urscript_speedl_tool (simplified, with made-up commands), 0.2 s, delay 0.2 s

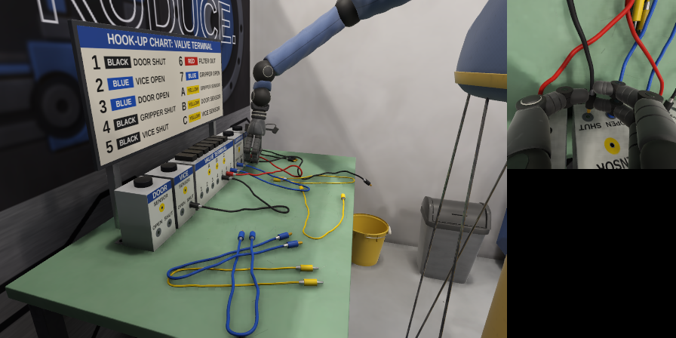R -1 399 1200, -12 97 -21, -23 -23 -94, 5, tips 0 -15 158, 15 11 160, -15 14 160. Base. Camera 1287, 0 33 94, 100 0 0

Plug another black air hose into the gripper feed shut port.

speedl(in_tool([-0.002, -0.003, -0.001, 0.00, 0.00, 0.00]), a=5)
rq_move(255)
set_thumb([0.000, -0.007, 0.005])
set_index([0.000, 0.008, 0.005])
set_middle([0.000, 0.005, 0.005])
set_base([0.000, 0.000, 0.00])
